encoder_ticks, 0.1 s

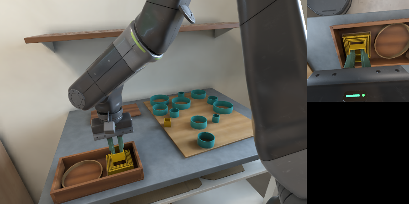R joints -50 33 92 0 55 49, 402 311 72, 0 0 -100, -1 100 0, 14. Torso joints 437. Base. Camera -43 304 437, 88 -23 -42, -28 -96 -5
1476,2424,3099,2049,2669,2611,14,437,0,0,2048

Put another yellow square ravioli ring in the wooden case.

1474,2426,3102,2049,2664,2612,17,437,0,0,2048
